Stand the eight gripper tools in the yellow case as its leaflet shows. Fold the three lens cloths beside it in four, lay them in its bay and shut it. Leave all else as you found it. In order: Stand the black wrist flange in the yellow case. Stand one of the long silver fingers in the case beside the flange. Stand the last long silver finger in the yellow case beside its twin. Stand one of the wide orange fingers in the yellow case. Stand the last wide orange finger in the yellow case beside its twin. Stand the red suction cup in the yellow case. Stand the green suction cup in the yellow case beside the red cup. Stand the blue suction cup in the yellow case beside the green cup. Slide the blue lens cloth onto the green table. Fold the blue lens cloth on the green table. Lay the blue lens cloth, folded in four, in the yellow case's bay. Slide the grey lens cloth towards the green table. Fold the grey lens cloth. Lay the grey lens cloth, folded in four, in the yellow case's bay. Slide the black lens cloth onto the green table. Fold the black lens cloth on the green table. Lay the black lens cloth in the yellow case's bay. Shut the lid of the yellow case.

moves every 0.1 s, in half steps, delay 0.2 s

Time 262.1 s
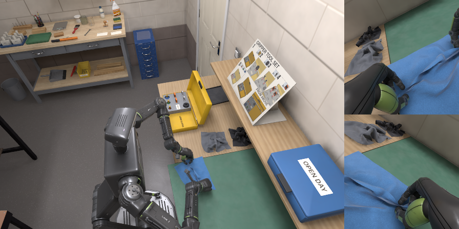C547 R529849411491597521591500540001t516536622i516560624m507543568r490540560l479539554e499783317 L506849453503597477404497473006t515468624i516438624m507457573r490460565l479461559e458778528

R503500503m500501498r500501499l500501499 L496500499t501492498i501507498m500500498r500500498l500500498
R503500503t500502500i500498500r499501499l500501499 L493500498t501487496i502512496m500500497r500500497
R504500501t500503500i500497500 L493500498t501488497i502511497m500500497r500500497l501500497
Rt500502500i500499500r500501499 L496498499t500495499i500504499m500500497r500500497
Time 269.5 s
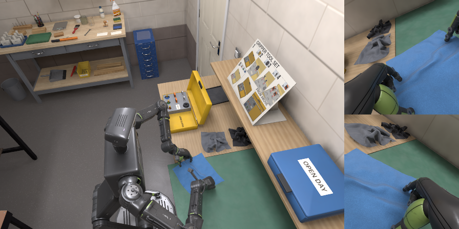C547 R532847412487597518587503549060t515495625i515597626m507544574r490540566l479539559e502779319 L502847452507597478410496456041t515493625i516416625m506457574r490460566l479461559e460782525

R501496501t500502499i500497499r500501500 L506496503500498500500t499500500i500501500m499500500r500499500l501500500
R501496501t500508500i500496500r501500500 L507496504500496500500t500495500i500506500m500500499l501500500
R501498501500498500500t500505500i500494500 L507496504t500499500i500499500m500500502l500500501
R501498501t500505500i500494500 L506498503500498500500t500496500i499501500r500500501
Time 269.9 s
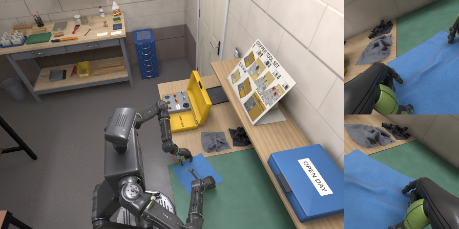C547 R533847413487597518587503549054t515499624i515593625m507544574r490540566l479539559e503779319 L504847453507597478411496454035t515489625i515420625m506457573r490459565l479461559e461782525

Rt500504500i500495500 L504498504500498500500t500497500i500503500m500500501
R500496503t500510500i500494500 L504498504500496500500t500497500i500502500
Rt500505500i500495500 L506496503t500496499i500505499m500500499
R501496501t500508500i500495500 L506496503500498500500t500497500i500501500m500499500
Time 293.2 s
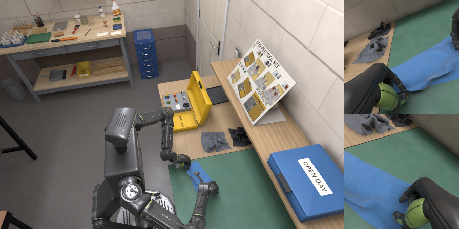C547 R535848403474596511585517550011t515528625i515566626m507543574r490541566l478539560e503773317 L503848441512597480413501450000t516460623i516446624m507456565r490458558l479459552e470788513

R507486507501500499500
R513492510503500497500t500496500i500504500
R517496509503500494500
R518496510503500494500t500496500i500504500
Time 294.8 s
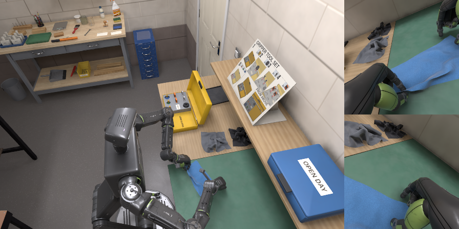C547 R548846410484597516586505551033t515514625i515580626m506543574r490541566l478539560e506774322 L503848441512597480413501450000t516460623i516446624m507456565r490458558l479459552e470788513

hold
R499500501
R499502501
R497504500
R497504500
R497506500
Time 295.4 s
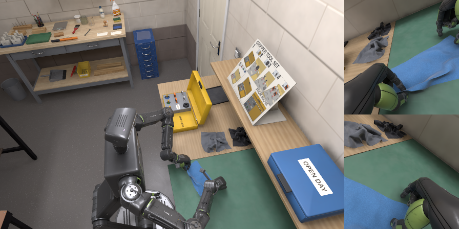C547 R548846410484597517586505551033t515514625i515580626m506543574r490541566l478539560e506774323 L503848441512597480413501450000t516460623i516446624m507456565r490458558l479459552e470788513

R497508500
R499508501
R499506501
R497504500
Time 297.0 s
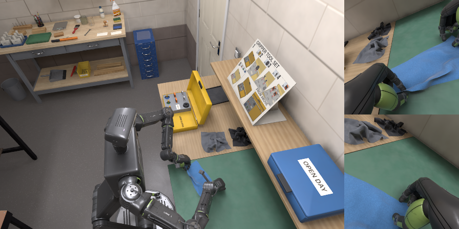C547 R547849409484597517586506550013t515526623i516565624m507543572r490540565l479539558e505776322 L503848441512597480413501450000t516460623i516446624m507456565r490458558l479459552e470788513

R494500497499500501500m500500497r500500497l500500498
R494498497499500501500t500501500i500499500m500500497l500500498
R493498498t499496502i499504502m500500497r500500497l500500498
R493498498m500501498r500501498l500501498
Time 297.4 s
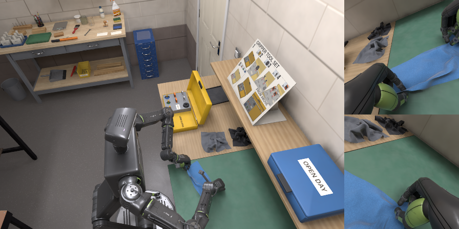C547 R546849409483597516586507550000t516537622i517556623m507543568r490540561l479539555e505776322 L503848441512597480413501450000t516460623i516446624m507456565r490458558l479459552e470788513

R494498497499500501500t499498501i499503501m500501500l500501500
R496500499t500503499i500499500r500501500
R496502499t500504499i500497499
R494500497t501506499i501495499m500500499r500501499l500501499
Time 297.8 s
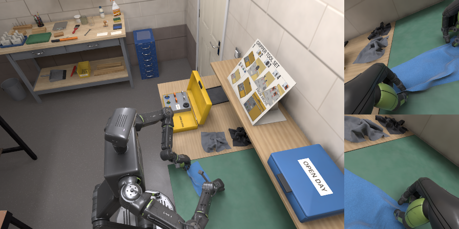C547 R545849408482597515586508550003t515534623i516559624m507544567r490541559l478540554e505776321 L503848441512597480413501450000t516460623i516446624m507456565r490458558l479459552e470788513

R493500496500500503500t501507498i501493498m500500497r500501498l500501498
R493500498t500507498i501493498
R496498499r499501498l500500498
R494498497t500501500i500499500m500501498
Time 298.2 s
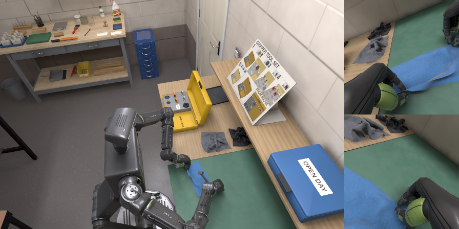C547 R544849408481597515586509550000t516539622i517554623m507544564r490542558l478541552e504776321 L503848441512597480413501450000t516460623i516446624m507456565r490458558l479459552e470788513

R494498497t500499501i500501501m500500499
R493500498499500501500m500500501l501500501
Rt500501500i500499500r500500501
R493500498t500503499i500497499
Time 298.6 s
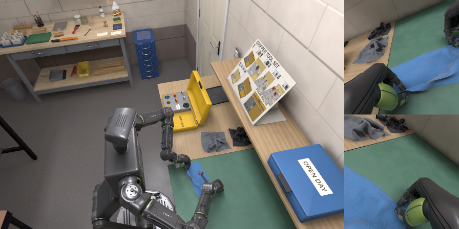C547 R544849407481597515586509550000t516539623i517554624m507545563r489543556l478541551e504776320 L503848441512597480413501450000t516460623i516446624m507456565r490458558l479459552e470788513

Rt500504499i500496499
Rt500506498i501495498m500500499r500500499l500500499
Rt500507498i501493498
Rt500508497i501492497
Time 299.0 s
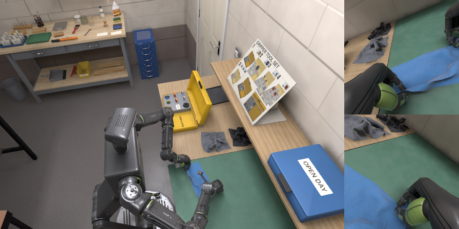C547 R543849407480597515586510550000t516540623i517553624m507545564r490543557l478541551e504776320 L503848441512597480413501450000t516460623i516446624m507456565r490458558l479459552e470788513

Rt501509497i502491497m500500499
Rr500501499
hold
R497498500t500510497
R496494501
R494488500i501490496
R494484500t500505498i500494498l500501500
R493480498t500501500i500498500
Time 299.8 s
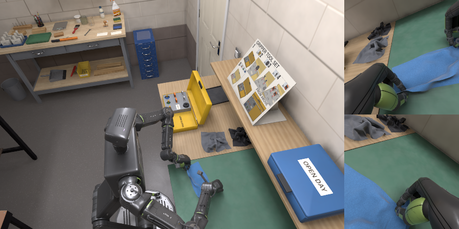C547 R542848407480597514586510550000t516541623i518553624m507545563r490543556l478541551e504775320 L503848441512597480413500450000t516460623i516446624m507456565r490458558l479459552e470788513

R490478498m500500501r500499501l501500501
R489476497t501503499i500497499e501482496
R487478498499500501500t500501501i499499501m499499511r500497510l501497509e501482496
R486480497497500503500
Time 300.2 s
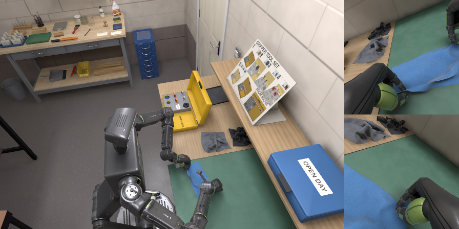C547 R541844406480597515586510550000t515540623i517552624m507545563r490543557l478542552e504773318 L503848441512597480413501450000t516460623i516446624m507456565r490458558l479459552e470788513

R484482496t500502501i500498500
R483482494499500504500t501502499i501497499l500500501
R484486496t501508497i501491497m500500499r500500499l500500499
Rt501505498i501495498m500500497r500500497l501500497
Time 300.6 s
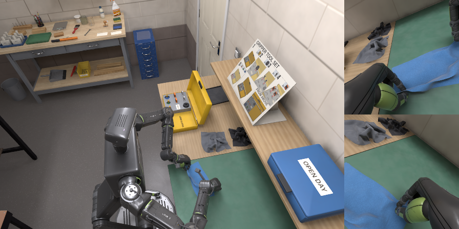C547 R538841405478597513586513550000t514540625i517552626m506544574r490540566l479539560e503770316 L503848441512597480413501450000t516460623i516446624m507456565r490458558l479459552e470788513

R497496500i501495499
Rm500500497r500500497l501500498
Rm500500497r500501498l500501498
Rr500501498
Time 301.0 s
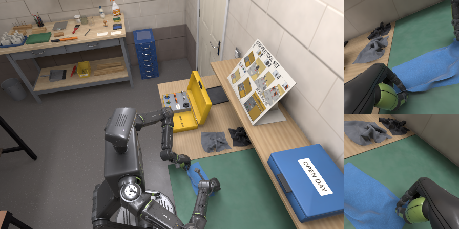C547 R537840405477597513586513550000t515540624i517552626m506544571r490540563l479539557e503770316 L503848441512597480413500450000t516460623i516446624m507456565r490458558l479459552e470788513

Rt501505499 L497498500t500498500i500502500m500500501r500500501l500500501
Rt501504499i501497499 Lt500501500i500499500m500499503r500502503l501502502
L496498499t499506501i499494501m499501507r500501503l501501505
Rt501505499i501496499 Lt499505501i499495501m499501504r500503504l500501504
Rt501504499i500499500m500500501 L496498499t500508501i499492501m500500502r500502504
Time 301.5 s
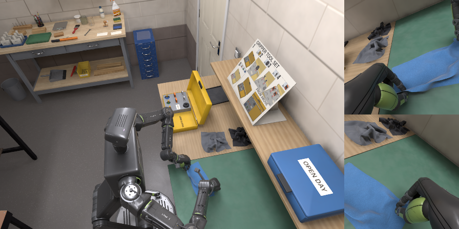C547 R537840405477597513586513550000t515539624i517550625m506544568r490541561l479540555e503770316 L503848441512597480414501450000t516461623i516445624m507455567r490459560l479460554e470788513

Rt500505499m500500502r500500501l500500501 Lt500506500m500500502l500500502
Rt501506498i500497499 Lm500500502r500500502
Rm501500500 Lm500500502r500499501l500500502
Rm500500499r500500499 Lm500500502
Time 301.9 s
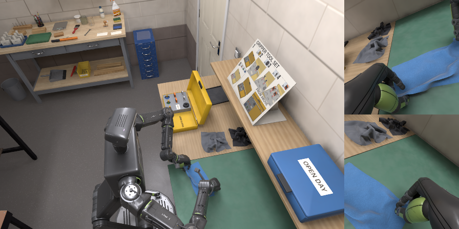C547 R537840405477597513586513550000t515540625i518551626m506544570r490541562l479540556e503770316 L503848440512597480414501450008t515470624i515437625m506456572r491461564l479461558e470788513

Rl500500499 Lt500501500i500499500r500499501
Rm500500499 L497496500i500499500
Rt500505498
Ri500497499
hold
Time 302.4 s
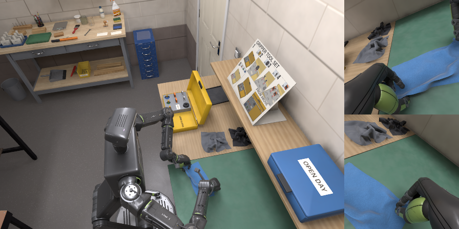C547 R537840405477597513586513550000t514540624i517550625m506544569r490541561l478540555e503770316 L502848440512597480413501450011t515471624i515435625m506456574r491460566l478461560e471788513

Rt501505498i501498499
Ri501498499
Rt501504498i501499499
Rt501504499i500501500l501500500
Ri500500499m500500501r500500501
R499496496 L497494500
R500490486i500501500 L497488500t500501500i499499500
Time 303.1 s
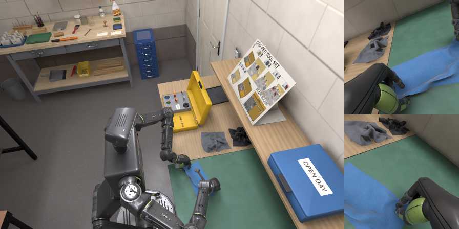C547 R537840405477597513586513550000t514538624i518549625m506544569r490541561l479540555e503770316 L502848440512597480413501450011t515471624i515435625m506456574r491460566l478461560e471788513

R503480472t500503498i500502500l500500501 L499480501
R506472460t500502499i500505501m500500502r500500502l500500502 L499472501t500501500i500499500
R506470452t500495500i499512502m500500504l500499503 L501468499500504500500t500502500i500498500
R505472448500498497500t500496500i499513502m500500504r500500502l500499503 L506468494501508501500t500501500i500499500
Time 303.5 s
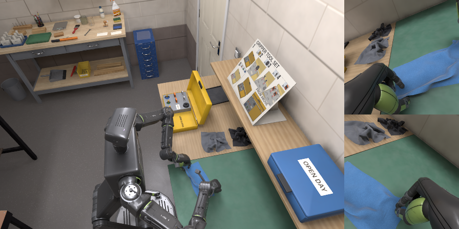C547 R538836399478597513586513550000t514538624i518549625m506544570r490541562l479540556e500768311 L502844440512597480413501450012t515472624i515435625m506456574r491460566l478461560e471786513

R503476458t500495500i498513501r500500502l500500502 L509476492503516500500t500502500i500498500
R500482469501496496500t501500500i498504499r500500502l500500501 L513484490506524500500e510470504
R499486476502496493500t501499500i499502498 L514492492506528500500t500503500i500497500
R499488479502496493500t500499500 L514492489504530501500t501501500i500498500
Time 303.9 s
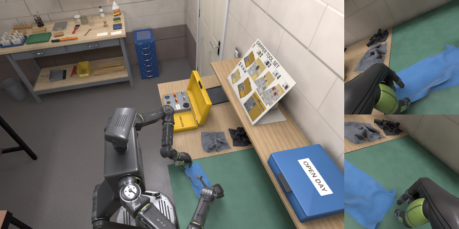C547 R539831390480597513585511552004t514533624i516561627m506544574r490541565l478539559e495765304 L504839439509598482408501460015t515474624i515433625m506456574r491460566l478461560e472781514

R499490479500496494500t500499500 L514494489504532501500t501503500i500497500
R499490476500496494500i499501500 L516494487506532500500t500501500
R499488476502494493500t500503499i500497499 L516494487506532500500t500503500i500497500
R499488479502494493500t500499500i499500500 L514494486507532502500t500501500i500499500e508472500
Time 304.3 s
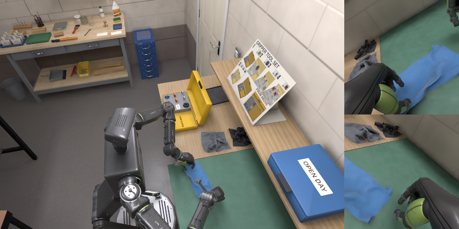C547 R540830385484598513584506554004t515533624i516561626m506544574r490541566l478539559e491764300 L508838436504599484401502483019t515476624i515430625m506456574r491460566l478461560e473777515

R499490479502496493500t500503499i500497499m500500499r500500499l501500499 L516496487506530500500t500503500i500497500e508472500
R497490477502496493500t500498501i500502501m499500500r500500501l501500500 L516498487504530501500t500502500i500499500
R497492480t501503499i501497499m500500499r500500499l500500499 L513498487504530501500t500503500i500497500
R496492484500496497500t501509498i501492497m500500497r500500497l500500498 L511498489504530499500i499499500
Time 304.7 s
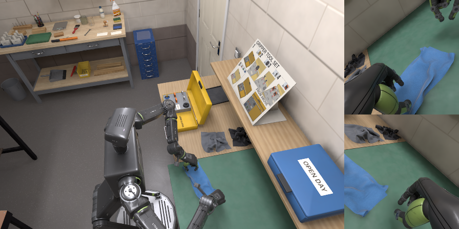C547 R540828379489598514582501557002t515534623i516559625m506544574r490540565l479539559e486763295 L512838433500599488400501507022t515479624i516427625m506456574r491460566l478461560e475771515

R497492489500496497500t500499501i499502501m500500501r500500501l500500501 L510500490504532499500t500502500i499498500
R497494491i499506502r500500502 L510500493503532500500
R499494493499498499500m500500502 L510500493503532500500t500502500i500498500
R497494494 L509500492503530497500t500501500i500499500e507478496
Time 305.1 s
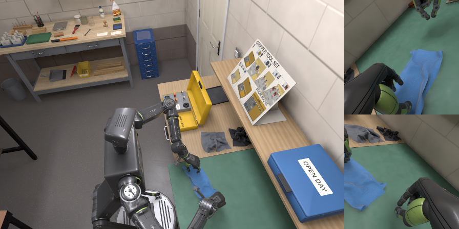C547 R540827376490599514581500559001t515535624i516560626m506544574r490540566l479539559e483762293 L514838431497600492405500531025t515481624i515425626m506456574r491460566l478461560e476768515

R497494494499496499500 L507502490503530497500t500502500i500499500e509476494
R496496493 L509502492501532499500i500499500
R496496493 L509502492503532500500
R496496493500498500500 L509504492504532499500i500499500
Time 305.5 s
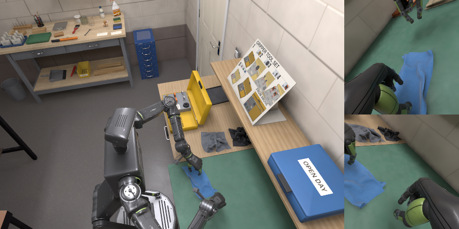C547 R540826374491599513579499561004t515533625i516562626m506544574r490541566l479539560e482762293 L517839429497600495415500552028t515483624i515424626m506456574r491460566l478461560e477763514

R496494493499496499500 L509504492503532497500t500501500i500499500
R496494493 L507502493501530499500
R497496494497498500500 L506502492501530499500t500502500i500498500
R497496494499496499500 L507502490503532500500t500501500i500499500e523456461
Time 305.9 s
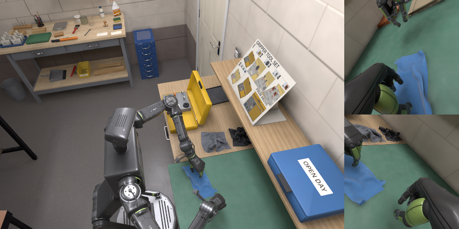C547 R539826373491599512578499562004t515533625i516562626m506544574r490541566l479539560e481761292 L519840427497600498430499571029t515484624i515423626m506456574r491460566l478461560e480757510

R497494494e497494497 L509504492504532499500t500502500i500498500e523456458
R496494493500498500500 L509502492503532497500i500499500e517474466
R497494494 L509500492503528497500i500499500e510496482
R496496496497498500500 L507502493501524499500e504524496
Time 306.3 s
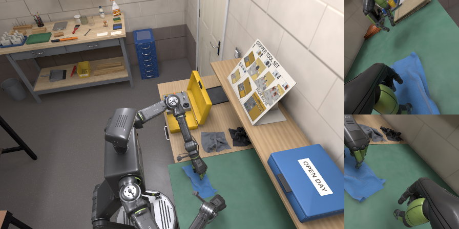C547 R539825371491599512577499564004t515533625i516562626m506544574r490541566l479539560e480760291 L521841425498600501449498586032t515485624i515421626m506456574r491460566l478461560e484750503

R497496497 L501502496501520499500
R499496499500498500500 L500500500501514499500
hold
L497498500500502500500
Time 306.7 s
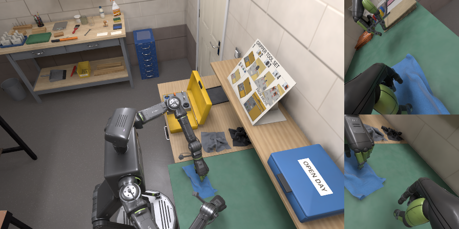C547 R539825370491599510576500565004t515533625i516562626m506544574r490541566l479539560e480760291 L523842423499600503462497592033t515486624i515421625m506456574r491460566l478461560e485753503

R497496500
hold
hold
R497498503
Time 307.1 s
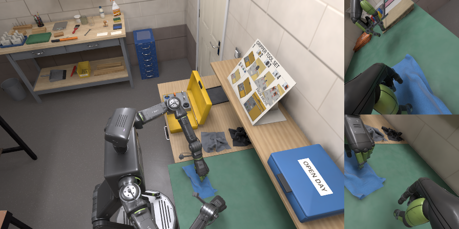C547 R539825369491599511576500565004t515533625i516562626m506544574r490541566l479539560e479760290 L523842423499600503463497593033t515486624i515421625m506456574r491460566l478461560e485754503

hold
L497500503
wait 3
L499500501
L499502501
L497506500
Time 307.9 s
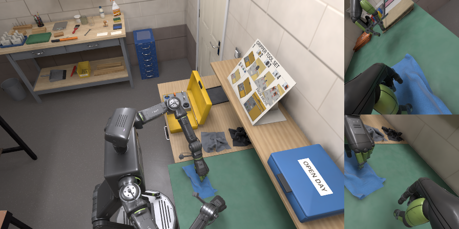C547 R539825370491599511576500565004t515533625i516562626m506544574r490541566l479539560e479760290 L523842424499600503463497593033t515486624i515421625m506456574r491460566l478461560e485754503

L497510500
L499512501
L500514500
L500514500
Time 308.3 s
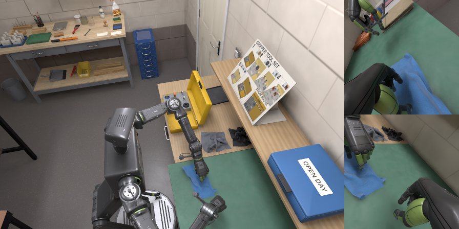C547 R539825370491599511576500565004t515533625i516562626m506544574r490541566l479539560e479760290 L523844423499600503463497593033t515486624i515421625m506456574r491460566l478461560e485756502

L499514501
L499512501
L497510500
L497508500
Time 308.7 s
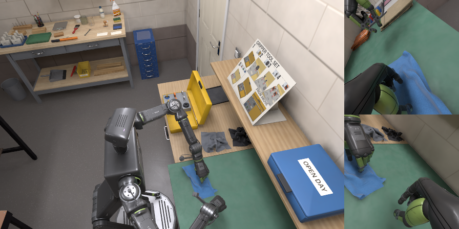C547 R539825370491599511576500565004t515533625i516562626m506544574r490541566l479539560e479760290 L523848423499600503463497593033t515486624i515421625m506456574r491460566l478461560e486759502

hold
L499502501
Li500499500
hold
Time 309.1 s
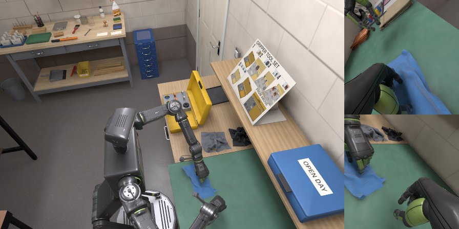C547 R539825370491599511576500565004t515533625i516562626m506544574r490541566l479539560e479760290 L523849423499600502463498593032t515486624i515421625m506456574r491460566l478461560e486759501

Li500498500
Lt500499500i500501500
L497502500t501493500i501506500m500501499r499500499l500500499
L499504499t501488499i501511499m500500497r500500497l501500497
L499504499t501485498i501515498m500500497r500500497
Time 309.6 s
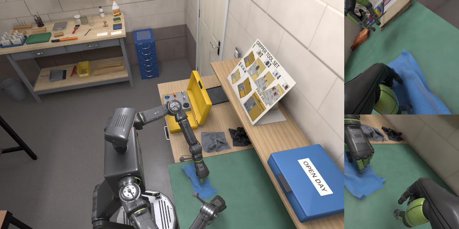C547 R539825370491599511576500565004t515533625i516562626m506544574r490541566l479539560e479760290 L524849423499600502463498593029t515484624i515423625m506456574r490460566l478461559e486760501

L497502500t501487498i501514498m500500497r500500497l501499497
L497502500t501491498m500500497r500500497
L500500500t500496500l500500498
L500500497t499501501i499498501m500500499r499500500l501500500
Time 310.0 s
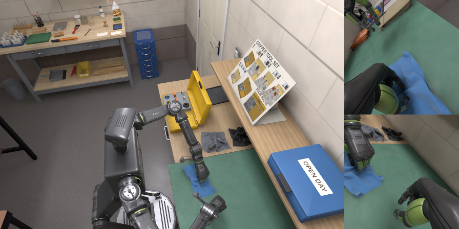C547 R539825369491599511576500565004t515533625i516562626m506544574r490541566l479539560e479760290 L524850422499600502463498593005t516468622i517439623m506456570r490460562l479460556e486760500

L500500497501500501500t499506502i499494502m500500502r500500502l501501502
L500500497t499508502i499491502l500502503
L499500496t499506501i498493502m500500502r500500502l500501503
Lt500502501i499493502m500500502r500500502
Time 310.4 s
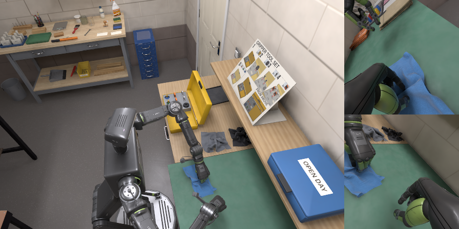C547 R539825370491599511576500565004t515533625i516562626m506544574r490541566l479539560e479760290 L524849421498600503463497593010t515472624i516437624m506456570r490460563l479461557e487760499

L499502499t500499500i499495501m500500504r500500503l500499502
L500504497t500493499i500502500m500500502r500500501l500499501
L499504496t501487497i501508498m500500498r500499498l500499498
L499502496503500500500t501485496i501510497r500500497
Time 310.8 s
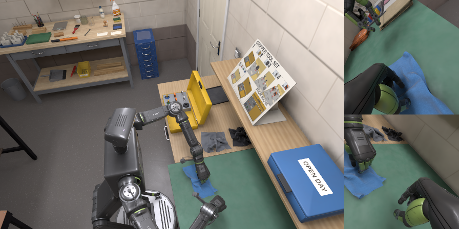C547 R539825370491599511576500565004t515533625i516562626m506544574r490541566l479539560e479760290 L525849420499600503463497593011t515472624i516436624m506457574r490460565l479461559e487760499

L499502499i501509498m500500497r500500497l501500497
L499500499m500500497r500500497l501499498
L499500499t501495499m500500497r500500497l501499498
L500500497t501493499i501505499m500500497r500500497l500500498
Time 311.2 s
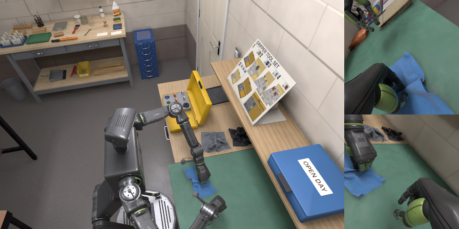C547 R539825369491599511576500565004t515533625i516562626m506544574r490541566l479539560e479760290 L525850419498600504463496593000t516462622i516444623m507457569r490460562l479460556e487760497

L499500496i501505498m500500497r500500497l500500498
L499500496t501492498i501506498m500500497l500500498
L499502496i501507498m500500497r499499498l500499498
L499502496t500492497m500499498l500499498
